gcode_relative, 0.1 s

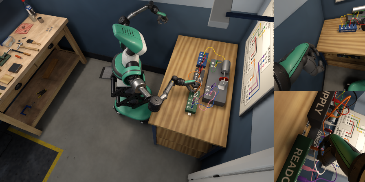R 580 -332 81, 50 -80 -34, 85 52 3, 0, tips 14 39 107, 19 54 109, 6 45 63, -10 43 56, -22 42 51. L 416 397 228, 0 -34 -94, -100 -9 3, 9, tips 18 -30 106, 18 -64 107, 7 -43 74, -10 -40 66, -21 -39 59. Base. Camera 139 -984 1347, -5 50 -86, 99 -10 -11

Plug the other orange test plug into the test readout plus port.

T1 G91 G1 X0.1 Y-0.1 Z8.1
T2 G91 G1 X0.0 Y0.0 Z0.0 A0.0 B0.0 C0.0 S8.9
